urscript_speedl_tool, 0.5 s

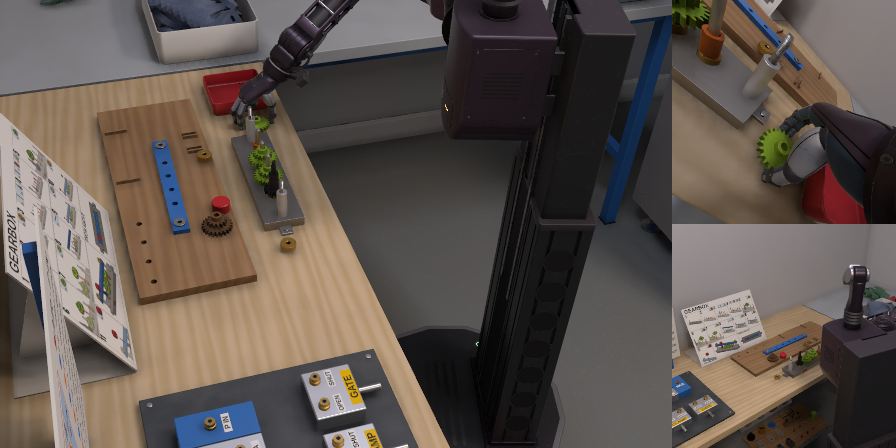R -149 1119 1663, 0 100 0, -95 0 -30, 56, tips 12 5 105, 20 73 106, 5 73 105, -8 34 56, -17 33 50. Base. Camera 1131, 2 65 76, 100 -3 0

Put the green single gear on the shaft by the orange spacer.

speedl(in_tool([0.000, 0.001, -0.034, 0.00, 0.00, 0.00]), a=5)
rq_move(140)
set_thumb([0.002, 0.038, 0.000])
set_index([-0.001, -0.012, 0.000])
set_middle([0.001, -0.011, -0.002])
set_ring([0.000, 0.000, -0.006])
set_little([0.000, 0.000, -0.004])
set_base([0.000, 0.000, 0.000])
